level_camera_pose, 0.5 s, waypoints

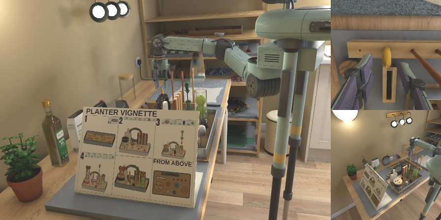R -55 455 1557, 0 100 0, 96 0 -26, 40. Base. Camera 625, -3 37 93, 100 7 0
R486614639500600500596500474040 B500500500

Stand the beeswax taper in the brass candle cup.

R487626639500600500596500473040
